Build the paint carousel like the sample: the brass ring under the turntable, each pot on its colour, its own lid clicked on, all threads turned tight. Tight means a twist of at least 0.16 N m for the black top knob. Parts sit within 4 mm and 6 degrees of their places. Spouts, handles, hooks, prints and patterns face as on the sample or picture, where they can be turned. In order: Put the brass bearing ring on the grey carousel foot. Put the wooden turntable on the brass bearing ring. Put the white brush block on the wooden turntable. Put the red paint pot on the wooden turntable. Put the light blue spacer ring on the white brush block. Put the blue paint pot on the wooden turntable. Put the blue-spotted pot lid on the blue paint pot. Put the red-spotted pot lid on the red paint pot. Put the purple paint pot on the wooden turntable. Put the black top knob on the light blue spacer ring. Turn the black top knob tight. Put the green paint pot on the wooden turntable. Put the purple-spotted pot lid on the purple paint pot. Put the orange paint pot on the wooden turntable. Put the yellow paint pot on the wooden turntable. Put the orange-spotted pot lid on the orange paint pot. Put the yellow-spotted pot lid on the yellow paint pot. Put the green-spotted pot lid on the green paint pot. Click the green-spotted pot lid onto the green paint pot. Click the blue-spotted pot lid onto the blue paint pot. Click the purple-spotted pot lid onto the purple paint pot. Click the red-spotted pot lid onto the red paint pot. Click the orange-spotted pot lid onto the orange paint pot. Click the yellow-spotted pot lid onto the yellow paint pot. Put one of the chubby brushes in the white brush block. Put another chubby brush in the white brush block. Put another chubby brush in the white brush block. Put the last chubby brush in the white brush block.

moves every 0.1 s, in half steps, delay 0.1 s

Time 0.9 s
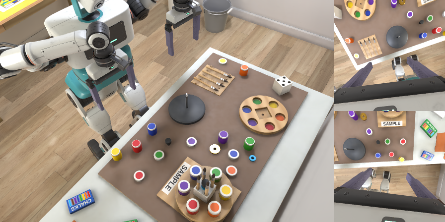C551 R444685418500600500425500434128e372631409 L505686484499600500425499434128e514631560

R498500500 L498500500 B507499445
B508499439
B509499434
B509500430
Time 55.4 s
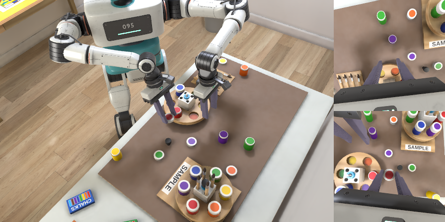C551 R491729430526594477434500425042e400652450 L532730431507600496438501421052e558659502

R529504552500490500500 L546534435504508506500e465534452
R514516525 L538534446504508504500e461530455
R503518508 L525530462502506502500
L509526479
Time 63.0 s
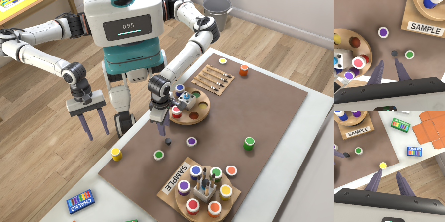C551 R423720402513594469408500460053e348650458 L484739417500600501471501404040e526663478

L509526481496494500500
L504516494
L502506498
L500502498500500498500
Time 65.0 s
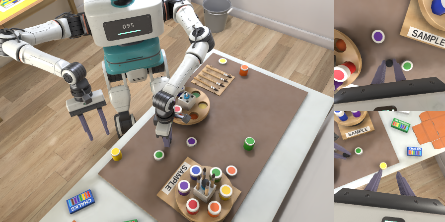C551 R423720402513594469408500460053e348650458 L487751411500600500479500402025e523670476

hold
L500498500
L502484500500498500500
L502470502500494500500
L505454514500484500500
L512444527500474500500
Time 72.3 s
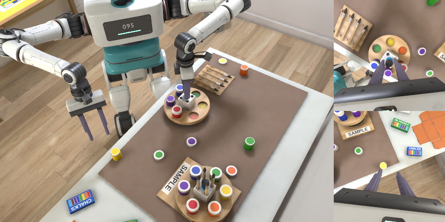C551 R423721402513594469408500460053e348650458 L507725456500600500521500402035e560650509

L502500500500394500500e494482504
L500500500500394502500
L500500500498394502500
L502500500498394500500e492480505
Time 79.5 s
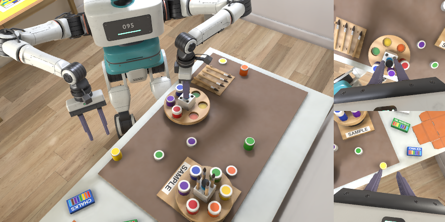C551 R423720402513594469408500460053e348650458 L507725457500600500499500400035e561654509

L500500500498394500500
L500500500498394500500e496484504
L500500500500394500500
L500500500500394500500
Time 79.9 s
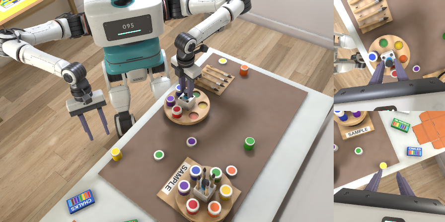C551 R423720402513594469408500460053e348650458 L507725457500600500572500430035e560651509

L500500500498394500500e494482506
L500500500498394500500
L500500500498394500500
L500500500500394500500e492480503
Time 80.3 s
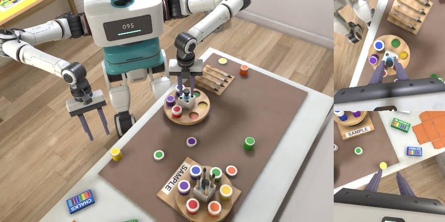C551 R423720402513594469408500460053e348650458 L507725457500600500599500514035e559647510

L500500502500394500500
L500498500498394500500
L500500500498394500500e492478505
L500500500500394500500
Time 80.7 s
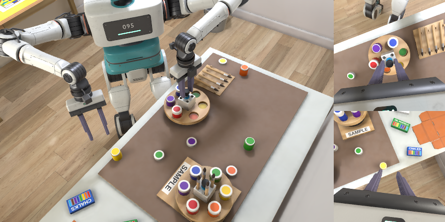C551 R423720402513594469408500460053e348650458 L507725457500600500566500575035e557644511

L500500500500402500500
L500500500500440500500
L500500500500480500500
hold
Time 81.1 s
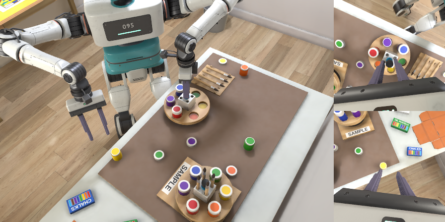C551 R423720402513594469408500460053e348650458 L507725457500600500507500600035e556640511

L500500500500500500465
hold
hold
hold
hold
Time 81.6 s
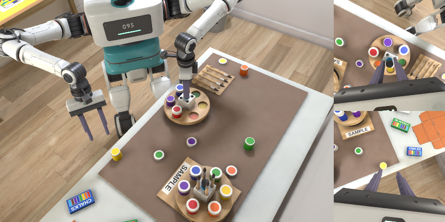C551 R423720402513594469408500460053e348650458 L507725457500600500505500600026e555640511

hold
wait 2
L500500498500546500500
L500500498500590500500e508514499
L500500498500604500500
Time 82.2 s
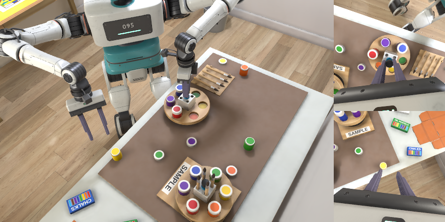C551 R423720402513594469408500460053e348650458 L507725457500600500528500596025e556641511

L500500498500606500500
L500500498502608500500
L500500498502608500500e506516494
L500500498500608500500
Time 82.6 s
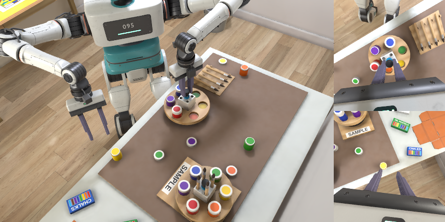C551 R423720402513594469408500460053e348650458 L507725457500600500589500546025e558646510

L500500498500608500500
L498500498500606500500
L498500498500606500500e502512496
L498500498500608500500
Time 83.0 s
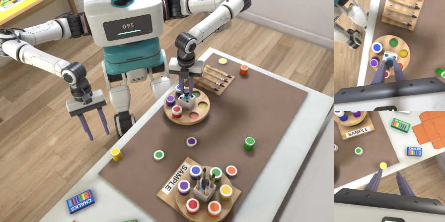C551 R423720402513594469408500460053e348650458 L508725457500600500595500468025e560650510

L498500498500608500500
L498500498500608500500
L498500498500608500500e502510496
L498500498500608500500
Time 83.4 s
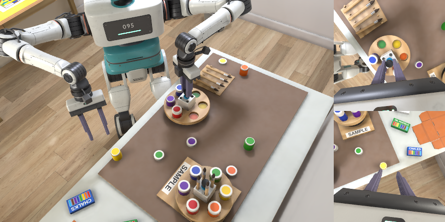C551 R423720402513594469408500460053e348650458 L508725457500600500542500409025e561653509

L498500498500608500500
L498500498500606500500
L498500498500606500500e502508498
L498500500500608500500
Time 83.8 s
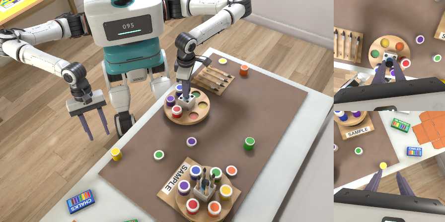C551 R423720402513594469408500460053e348650458 L508725457500600500464500407025e562656508

L498500500500608500500
L498500500502608500500
L498500500502608498500e498508494
L498500500500608498500
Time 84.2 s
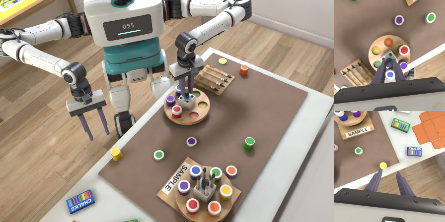C551 R423720402513594469408500460053e348650458 L508725457500600500408500462025e563659508

L498500500500606498500
L498500500502606498500e498506494
L498500500500600498500
L498500500500562498500
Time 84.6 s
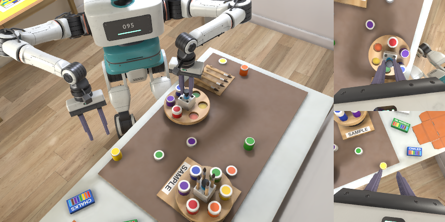C551 R423720402513594469408500460053e348650458 L507725457500600500408500540025e563661507

L498500500500522498500
hold
hold
L498500500498500500510
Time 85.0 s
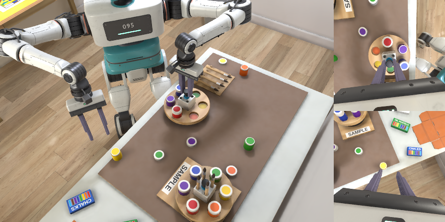C551 R423720402513594469408500460053e348650458 L507725457500600500417500556025e563662507

hold
hold
hold
L502500498500492498500
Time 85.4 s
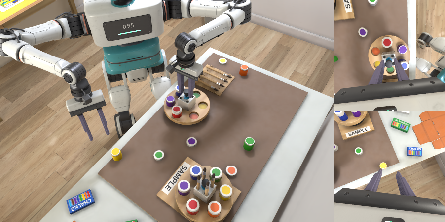C551 R423720402513594469408500460053e348650458 L507725457500600500417500556035e563662507

L502500500500454500500
L500500500500414500500e500488504
L500500500500398500500
L500500500500394500500
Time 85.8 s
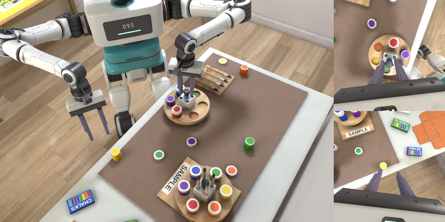C551 R423720402513594469408500460053e348650458 L507725457500600500401500516035e563661507

L500500500498394500500e500490504
L500500500498394500500
L500500500500394502500e498486504
L500500500500394502500
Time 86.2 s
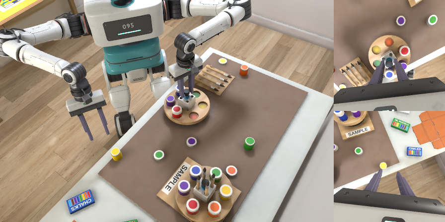C551 R423720402513594469408500460053e348650458 L507725457501600500420500440035e562658507

L500500500500394500500
L500500500500394500500e498486504
L500500500498394500500
L500500500498394500500
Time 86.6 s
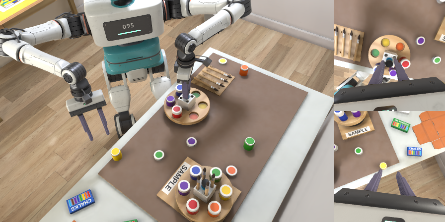C551 R423720402513594469408500460053e348650458 L507725456500600500488500401035e561655508

L500500500500394500500e496484504
L500500500500394500500
L498500500498394500500
L500500500498394500500
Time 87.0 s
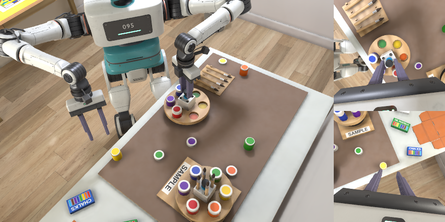C551 R423720402513594469408500460053e348650458 L507725457500600500563500423035e561652509

L500500500498394500500e496482506
L500500500500394500500
L500498500500394502500
L500500500498394500500e496482506
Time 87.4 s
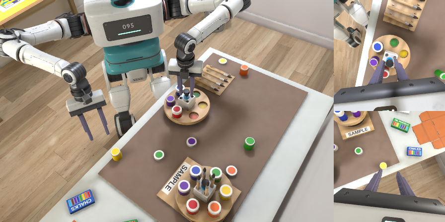C551 R423720402513594469408500460053e348650458 L507725457500600500600500492035e559649509

L500500500498394500500
L500500500500394500500
L500500500500394500500e490480503
L500500500500394500500
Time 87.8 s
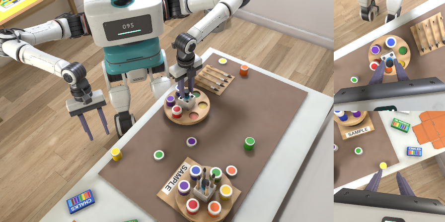C551 R423720402513594469408500460053e348650458 L507725456500600500575500566035e558646510

L500500500498394500500
L500500500498402500500e490478505
L500500502500440500500
L500498500500478500500
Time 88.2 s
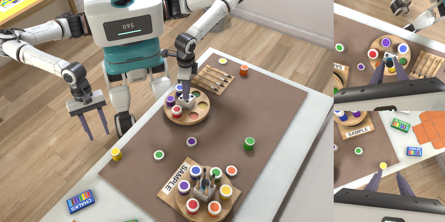C551 R423720402513594469408500460053e348650458 L507725457500600499511501599035e556641511

hold
L500500500500502500465
hold
hold
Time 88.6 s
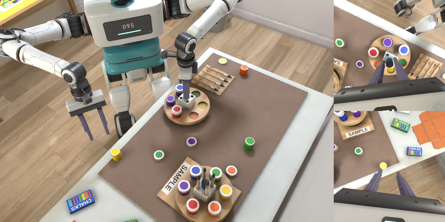C551 R423720402513594469408500460053e348650458 L507725457500600499507500600035e556640511

hold
hold
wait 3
L500500498500544500500
L500500498502588500500
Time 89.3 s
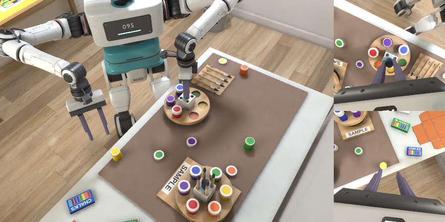C551 R423720402513594469408500460053e348650458 L507725457500600500507500600025e556640511

L500500498502604500500
L500500498500608500500e508516497
L500502498500608500500
L500502498502606498500
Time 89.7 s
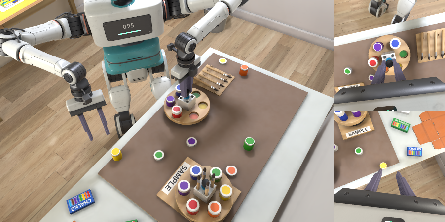C551 R423720402513594469408500460053e348650458 L507725457500600499572500570025e558645511

L500502498502606498500
L500502498500608500500e504514496
L500502498500608498500
L498502498500608498500
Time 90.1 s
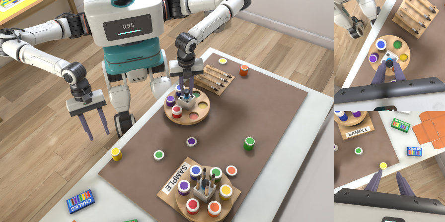C551 R423720402513594469408500460053e348650458 L507725457500600500600500497025e560649510

L498502498500608500500
L498502498500608500500
L498502498500606498500e500510494
L498502498500606498500
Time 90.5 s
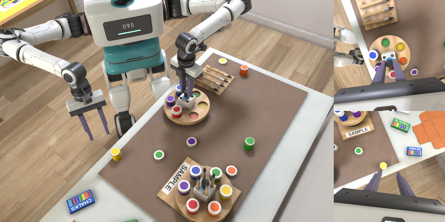C551 R423720402513594469408500460053e348650458 L508725457500600500559500419025e561653509

L498502498500608500500
L496502498500608500500e504512498
L496502498500608500500
L496502498500608500500
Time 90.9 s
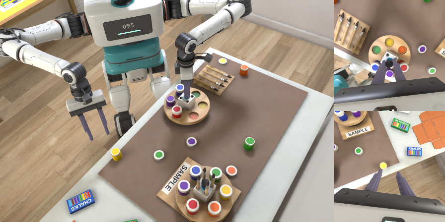C551 R423720402513594469408500460053e348650458 L508725457501600500493500400025e562655508

L498502500502608500500e502510498
L498502500502608500500
L498502500502606500500
L498502500502606500500
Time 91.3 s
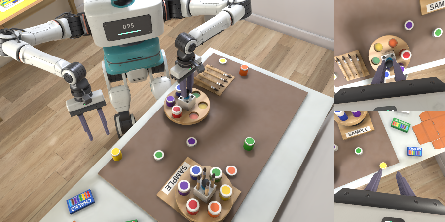C551 R423720402513594469408500460053e348650458 L508725457500600499423500437025e562658508

L498502500502608500500e500508496
L498502500502608498500
L498502500500606498500
L498502500500600500500
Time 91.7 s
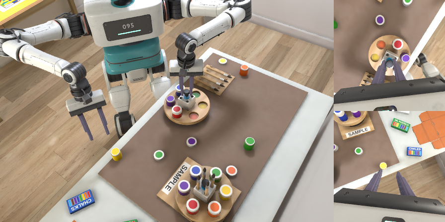C551 R423720402513594469408500460053e348650458 L508725457500600500401500512025e563660507

L498502500500562498500
L500502500500522498500
hold
hold
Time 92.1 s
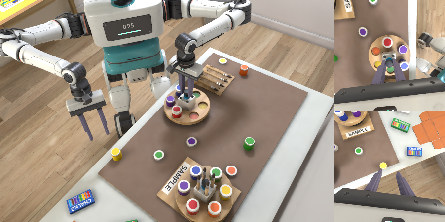C551 R423720402513594469408500460053e348650458 L507726457500600500417500556025e563663507

L500502500500500500510
hold
hold
hold
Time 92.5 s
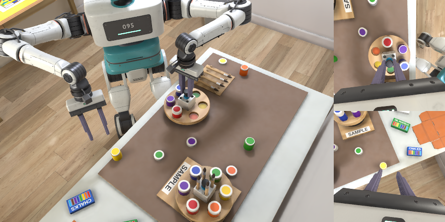C551 R423720402513594469408500460053e348650458 L507726457500600500418500557025e563663507

hold
hold
L500498500500492500500e496488500
L500498500500454500500
